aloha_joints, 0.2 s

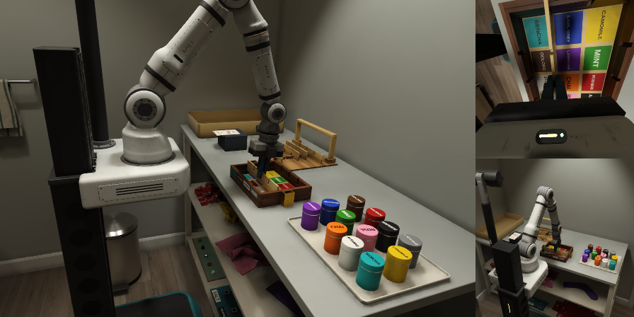R joints 7 33 129 -2 25 -96, 431 -48 55, -12 0 -99, 99 2 -12, 4. Torso joints 591. Base. Camera -27 -955 497, 35 87 -36, 93 -36 4
[0.120, 0.573, 2.251, -0.037, 0.435, -1.672, 0.04, 0.591, 0.000, 0.000, 0.000]

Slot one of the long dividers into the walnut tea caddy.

[0.124, 0.563, 2.292, -0.009, 0.343, -1.702, 0.00, 0.591, 0.000, 0.000, 0.000]
